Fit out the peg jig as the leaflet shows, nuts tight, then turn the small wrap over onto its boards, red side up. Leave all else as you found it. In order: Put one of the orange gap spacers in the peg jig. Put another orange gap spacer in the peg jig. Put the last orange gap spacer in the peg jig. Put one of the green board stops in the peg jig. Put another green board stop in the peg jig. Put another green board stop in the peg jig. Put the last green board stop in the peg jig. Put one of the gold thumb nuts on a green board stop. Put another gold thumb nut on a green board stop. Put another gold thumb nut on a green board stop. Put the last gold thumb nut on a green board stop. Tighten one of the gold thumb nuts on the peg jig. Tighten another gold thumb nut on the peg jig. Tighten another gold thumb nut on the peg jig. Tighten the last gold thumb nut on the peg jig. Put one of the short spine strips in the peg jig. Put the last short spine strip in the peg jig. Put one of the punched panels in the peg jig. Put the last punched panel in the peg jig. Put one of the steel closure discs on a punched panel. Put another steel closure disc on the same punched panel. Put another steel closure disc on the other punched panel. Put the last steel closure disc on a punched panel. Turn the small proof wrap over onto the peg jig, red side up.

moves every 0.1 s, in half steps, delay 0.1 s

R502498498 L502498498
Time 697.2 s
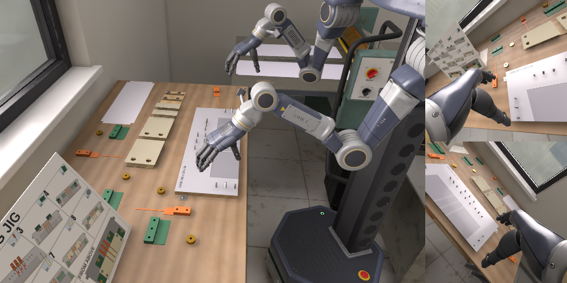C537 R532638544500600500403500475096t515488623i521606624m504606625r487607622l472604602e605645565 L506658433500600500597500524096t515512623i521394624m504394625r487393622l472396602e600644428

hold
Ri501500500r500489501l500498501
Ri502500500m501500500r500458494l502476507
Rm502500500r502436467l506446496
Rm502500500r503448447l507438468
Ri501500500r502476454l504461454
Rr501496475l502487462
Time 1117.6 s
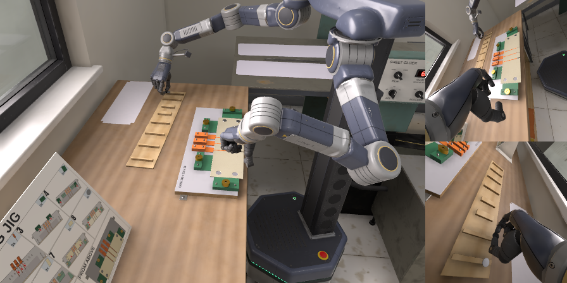C537 R446682580500600501465501406004t518532607i519559608m507545563r490542556l478542551e524606612 L521648423500600500541500409025t516481607i516426608m506456574r490460566l479461559e598629395

R502488500t499502498i500496498m500500501r500500501l500499501
R502468500m500500502r500500502l500499502
R507448491500498500500
R514434473500496500500i501495497m500500502e505460516
R526446452500492500500e505462514
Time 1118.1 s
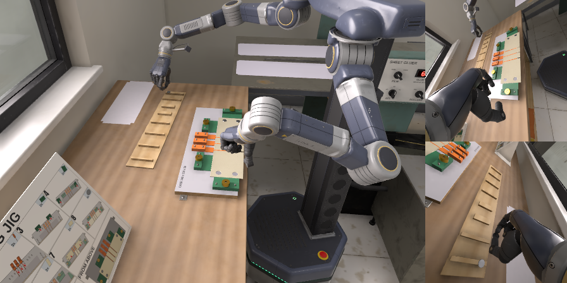C537 R447674578500600501466501406004t518533607i518559608m507545565r490542558l478541553e525602614 L521648423500600500541500409025t516481607i516426608m506456574r490460566l479461559e598629395

R538474425498486500500t500504498i502493497m500500499r500500499e502478506
R544494409498484500500e494490498
R544498405500484500500t500504497i501493497m500500498r500501498l501500499e489496491
R546500405500484500500e485494487
R546500405498484500500e481496482
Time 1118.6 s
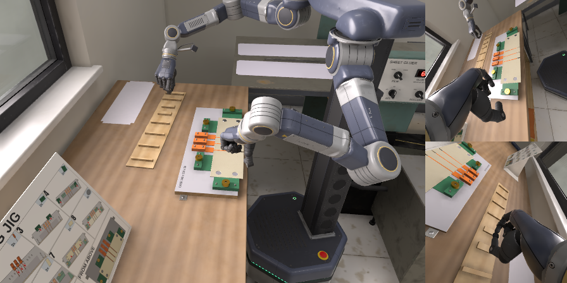C537 R457669556500600501479501402004t518532607i519559608m507545564r490543557l478541552e525596616 L521648423500600500541500409025t516481607i516426608m506456574r490460566l479461559e598629395

R546498405498484500500e478498478
R546498405500484500500e472494472
R546498405500482500500e471492467
R546498405498482500500e467494461
R546498405498484500500
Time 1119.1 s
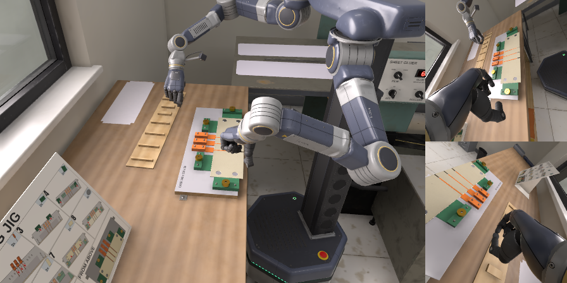C537 R470669529500600500496500400004t518532607i518559608m507545563r490543556l478541552e519593609 L521648423500600500541500409025t516481607i516426608m506456574r490460566l479461559e598629395

R546500405500484500500
R546500407500484500500e465500443
R546498407498484500500e467496441
R546498407498484502500e467496435
R546498407500484502500
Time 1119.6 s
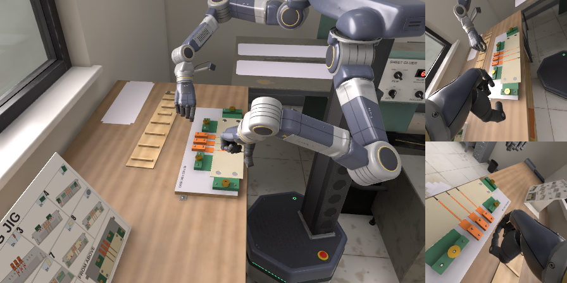C537 R482669502501600500511500401004t518533607i518559608m507545563r490543556l478541552e509592595 L521649423500600500541500409025t516481607i516426608m506456574r490460566l479461559e598629395

R546498407500484500500
R544498405498484500500e477506418
R544498407498484500500e481502414
R546498409500482502500
R548500408500482502500
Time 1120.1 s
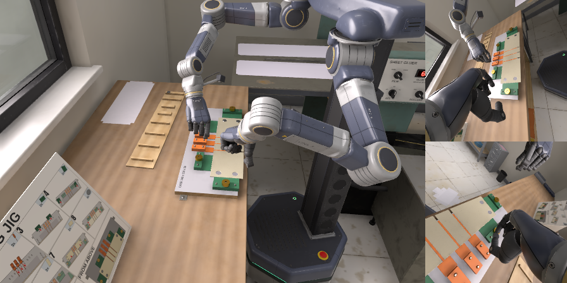C537 R494669476500600500527500404004t518533607i518559608m507545563r490543556l478541552e502592573 L521648423500600500541500409025t516481607i516426608m506456574r490460566l479461559e598629395

R546500407498484500500e499514410
R541512415498486500500e507522414
R536532425498486500500e515534421
R528548448498490500500
R514552479
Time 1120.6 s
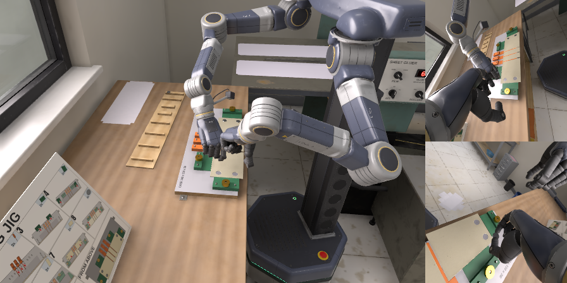C537 R506674452501600500541500409004t518533607i518559608m507545563r490543556l478541552e503598549 L521649423500600500541500409025t516481607i516426608m506456574r490460566l479461559e598629395

R502544500
R500528504
R502514502
R502512502
R502512502
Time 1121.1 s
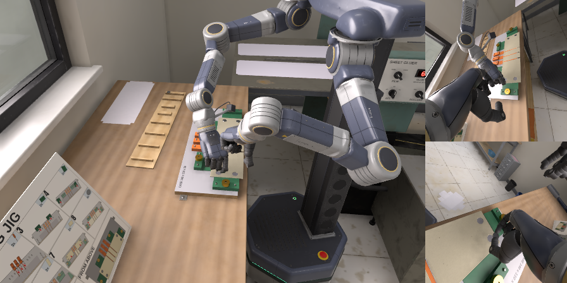C537 R506684450501600500542499409004t518533607i518559608m507545563r490543556l478541552e505606544 L521648423500600500541500409025t516481607i516426608m506456574r490460566l479461559e598629395

R502510502
R502508504
hold
hold
hold
hold
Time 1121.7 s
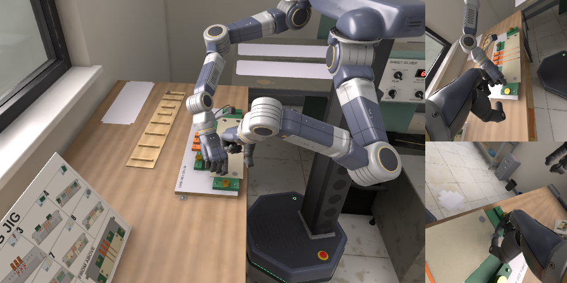C537 R506686450500600499542499409004t518533607i518559608m507545563r490543556l478541552e506608544 L521648423500600500541500409025t516481607i516426608m506456574r490460566l479461559e598629395

hold
hold
R500498504
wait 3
R504504502
R504510504e500500494
R502512504e500502494
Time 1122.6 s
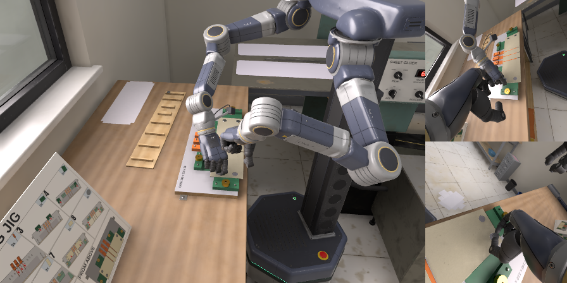C537 R506686451500600500542499409004t518533607i518559608m507545563r490543556l478541552e506608544 L521648423500600500541500409025t516481607i516426608m506456574r490460566l479461559e598629395

R500508502e502506496
R502504502e502506496
Re502502498
hold
Rt499504497m500500499l500501499
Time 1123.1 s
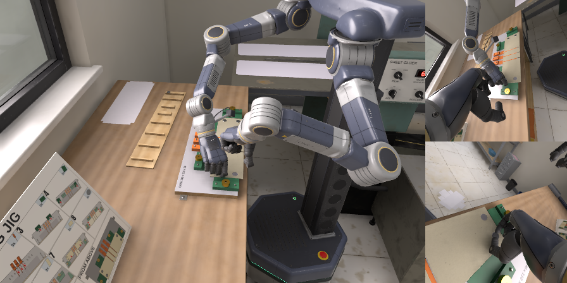C537 R506689451501600500542499409004t518533607i518559608m507545563r490543556l478541552e506608544 L521648423500600500541500409025t516481607i516426608m506456574r490460566l479461559e598629395

Rt499503498i501495497
Rt500501499i501498499m500501500l501500500
Rt501499500i500501500m500500501l500499501
Rt501497500i500502500
Rt500496501i499504500
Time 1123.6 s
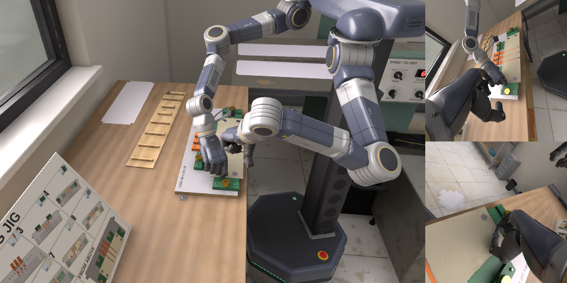C537 R506689451500600500542499409005t518532607i519559608m507545563r490543556l478542551e506609544 L521648423500600500541500409025t516481607i516426608m506456574r490460566l479461559e598629395

Rt499495500i499505500
Rt499495500i499508500m500499505r500498503l500500502
Rm500499507r500499503l500500503
Rm500499507r500498506l501499503
Rm500500506r500499503l502497504
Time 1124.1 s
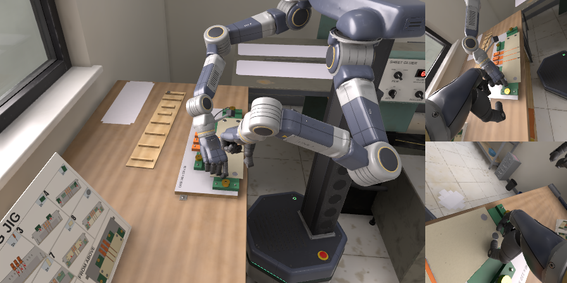C537 R506689451500600499542499409015t517526607i517567608m507544568r490542558l478541553e506608544 L521648423500600500541500409025t516481607i516426608m506456574r490460566l479461559e598629395

R502496502r500500502l501498504
R502482502r500500502
R500468500
R489466491r500500502l500500502
R480472480r500500502
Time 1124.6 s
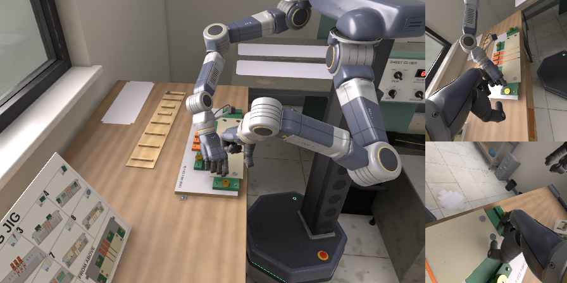C537 R506685451500600499542499409016t517525607i517568608m507544574r490541563l478539558e506606544 L521648423500600500541500409025t516481607i516426608m506456574r490460566l479461559e598629395

R476480476r500500502
R480488478
R489496489r500499501
hold
hold
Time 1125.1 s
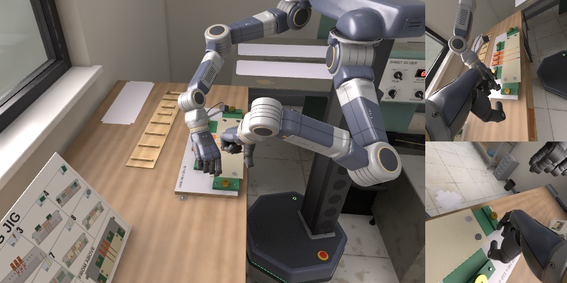C537 R500681445501600500542499409016t517525607i517568608m507544574r490541565l478539560e507606538 L521648423500600500541500409025t516481607i516426608m506456574r490460566l479461559e598629395

hold
R500498502
hold
R502494502
R504478502
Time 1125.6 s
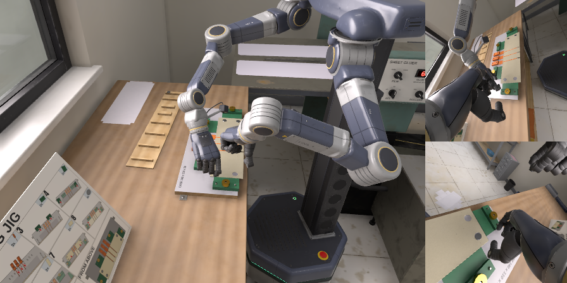C537 R500681445500600500542499409016t517525607i517568608m507544574r490540566l478539560e507606538 L521648423500600500541500409025t516481607i516426608m506456574r490460566l479461559e598629395

R502458506
R494448526500504500500e483462531
R484448551500508500500e477456554
R476468578500512500500e480468579
R470490596500514500500
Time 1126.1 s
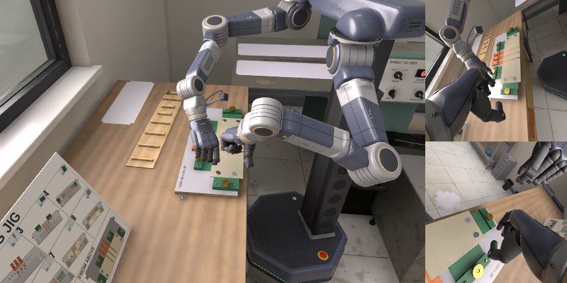C537 R498670450500600499539499408016t517525607i517568608m507544574r490540566l478539560e503598546 L521649423500600500541500409025t516481607i516426608m506456574r490460566l479461559e598629395

R466498602500514500500
R466500602502514500500e501490590
R468500602502516500500e507486589
R468498602500516498500e513492587
R468498602500514498500e519498584
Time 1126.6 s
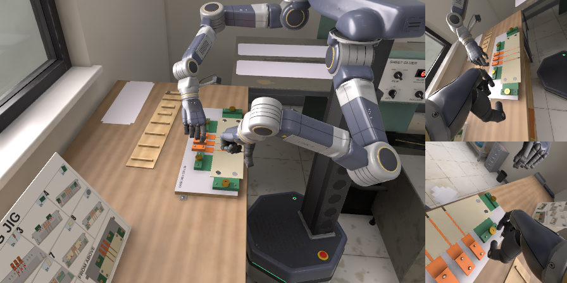C537 R489669478499600500525500403016t517525607i517568608m507544574r490540566l478539560e502594573 L521648423500600500541500409025t516481607i516426608m506456574r490460566l479461559e598629395

R468498602500514500500e522500576
R468500602500516500500e526500572
R466500602502516500500e530502569
R468500602502514500500e533504563
R468498600500514500500e535504559
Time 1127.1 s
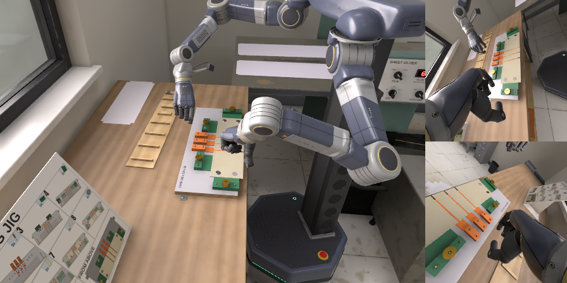C537 R479669506500600500510500401016t517525607i517568608m507544574r490540566l478539560e510594596 L521648423500600500541500409025t516481607i516426608m506456574r490460566l479461559e598629395

R466498600500516500500e536504553
R466500602500516500500e536502549
R466500602500514500500e533502541
R468498602502514500500
R468498600502516500500
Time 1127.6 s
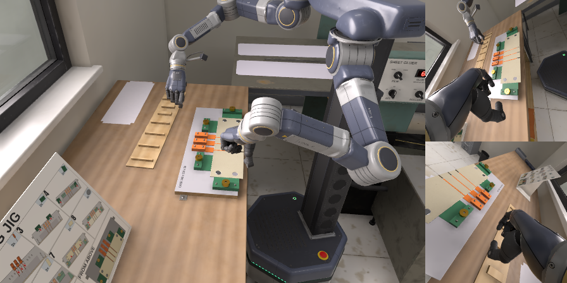C537 R469669534500600500496499400016t517525607i517568608m507544574r490540566l478539560e520594611 L521648423500600500541500409025t516481607i516426608m506456574r490460566l479461559e598629395

R468500600500516500500e524506524
R466500600500514500500e519504518
R466498600502514500500e515504513
R468498600502516500500e515508511
R468500602500516500500e511510507
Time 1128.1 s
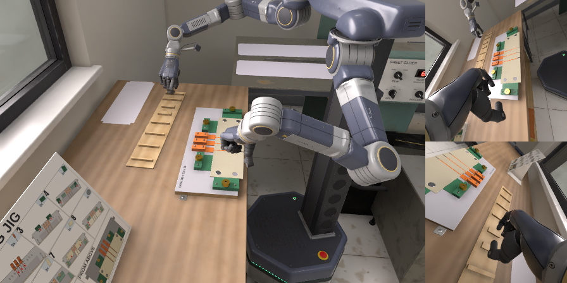C537 R459669562500600500482500402016t517525607i517568608m507544574r490540566l478539560e528596618 L521648423500600500541500409025t516481607i516426608m506456574r490460566l479461559e598629395

R468502600500516500500e502508500
R468504598502516500500e491510493
R471524584502512500500e485522483
R479546564500510500500e480534476
R489554535e482536474
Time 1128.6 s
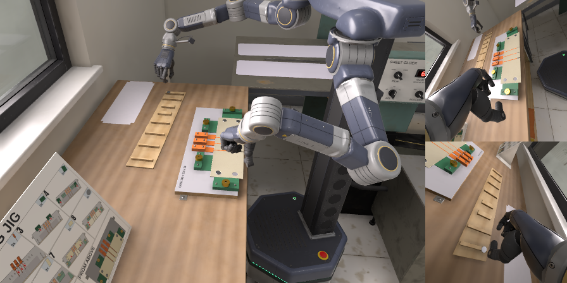C537 R450672589500600500467500405016t517525607i517568608m507544574r490540566l478539560e529600618 L521648423500600500541500409025t516481607i516426608m506456574r490460566l479461559e598629395

R499550510e486530479
R502534498
R502518498
R502510500
R502510500
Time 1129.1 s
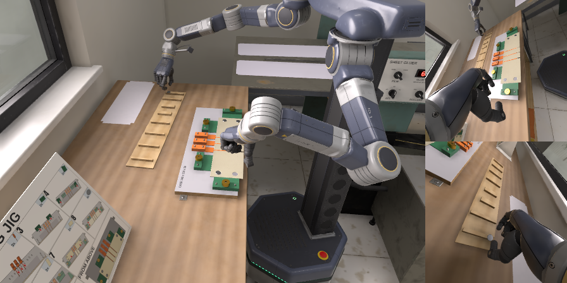C537 R448683594500600500465500406016t517525607i517568608m507544574r490540566l478539560e526607613 L521648423500600500541500409025t516481607i516426608m506456574r490460566l479461559e598629395

hold
hold
hold
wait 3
R504500498
hold
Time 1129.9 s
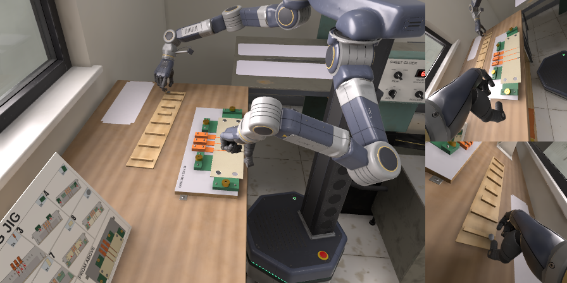C537 R448685594500600500465500406016t517525607i517568608m507544574r490540566l478539560e525608613 L521648423500600500541500409025t516481607i516426608m506456574r490460566l479461559e598629395

hold
hold
R504504500
R506512500
R504514500
R502514500
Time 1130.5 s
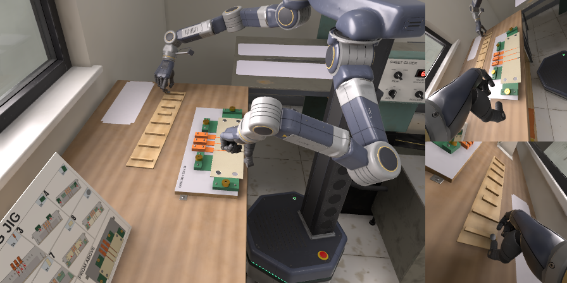C537 R449686594500600500465500406016t517525607i517568608m507544574r490540566l478539560e526609613 L521648423500600500541500409025t516481607i516426608m506456574r490460566l479461559e598629395

R502514500
R504512498
hold
R502500500
hold
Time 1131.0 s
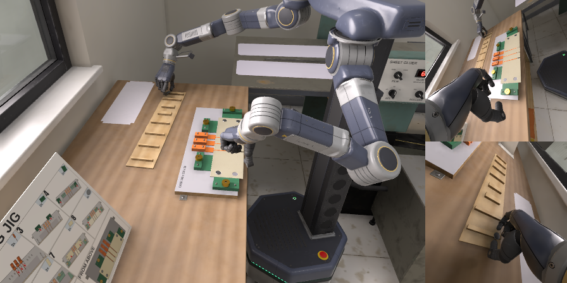C537 R449690594500600500465500406016t517525607i517568608m507544574r490540566l478539560e525611611 L521648423500600500541500409025t516481607i516426608m506456574r490460566l479461559e598629395

hold
Rt500505500i500495500
hold
Ri501494500
Ri501494499
Rt501502499i501494499
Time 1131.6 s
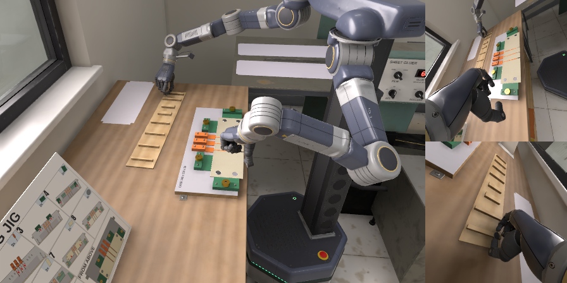C537 R449690594500600500465500406009t517529607i518564608m507544574r490540566l478539560e525611611 L521648423500600500541500409025t516481607i516426608m506456574r490460566l479461559e598629395

Ri500495500
Rt500503499i500495500
Rt500500499i500499499
Rt500502499i501497498m500500498r500500498l501501498
Rm500500497r500500497
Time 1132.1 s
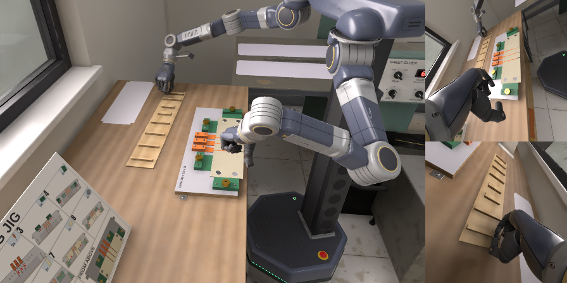C537 R449690594500600500465500406005t518531606i518558608m507544574r490540566l478539560e525611611 L521648423500600500541500409025t516481607i516426608m506456574r490460566l479461559e598629395

R502498500t500504499i501496498l501501497
R502492500m500500497r500500497
R502486500m500500497l500500498
R502480500m500500497r500501498l500500498
R502478498r500501498
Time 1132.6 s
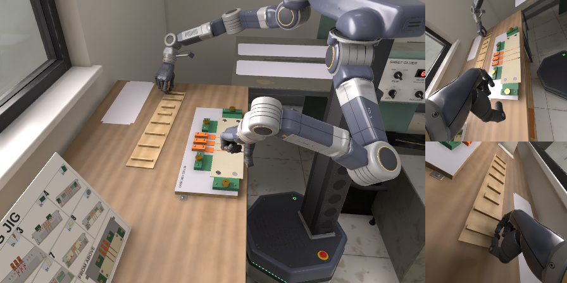C537 R449688594500600500465500406003t518533606i519558608m507544569r490540562l479540556e526609613 L521648423500600500541500409025t516481607i516426608m506456574r490460566l479461559e598629395

R502474498
R502470500
R504480500
hold
hold
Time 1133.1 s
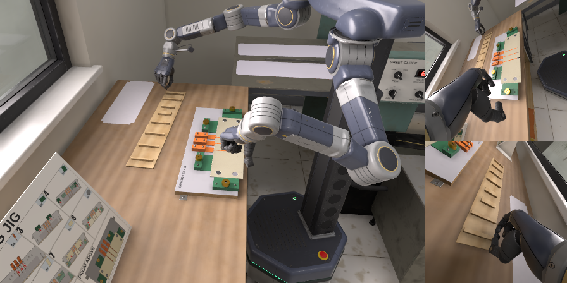C537 R449682594500600500465500406003t518533607i519558608m507544568r490541560l479540555e527607615 L521648423500600500541500409025t516481607i516426608m506456574r490460566l479461559e598629395

hold
R502478500e498482504
R502454496
R512440481500498500500
R524438458500494500500
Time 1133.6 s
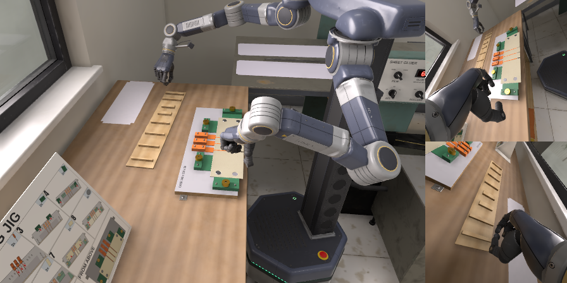C537 R449676593500600500465500406003t518533607i519558608m507544568r490541560l479540555e528603616 L521648423500600500541500409025t516481607i516426608m506456574r490460566l479461559e598629395

R536460433500488500500e516470519
R545486411500486500500e513482513
R548498404498486500500e505490506
R548498404498484500500e498492500
R550498404500484500500e492492495
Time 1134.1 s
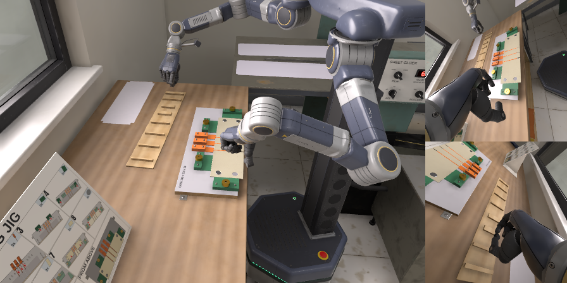C537 R460669571500600500477500403003t518533607i519558608m507544568r490541560l479540555e532596622 L521648423500600500541500409025t516481607i516426608m506456574r490460566l479461559e598629395

R550500404500484500500e487492491
R550500404498486500500e481494486
R550498404498486500500e474494480
R548498404500484500500e470492475
R548498404500484500500e463494467
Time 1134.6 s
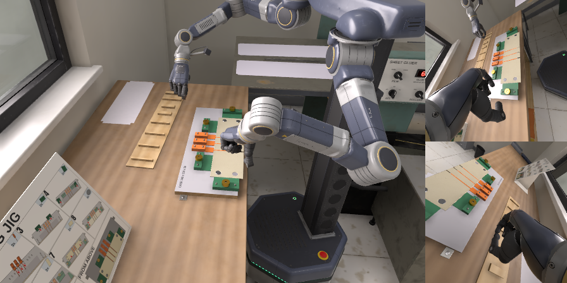C537 R473669544500600500491500400003t518533607i519558608m507544568r490541560l479540555e528594619 L521648423500600500541500409025t516481607i516426608m506456574r490460566l479461559e598629395

R550498404500486500500e463492465
R550498404498486500500e459496457
R548498406498484500500e456496448
R550500406500484500500e455496442
R550500406500486500500e457500438
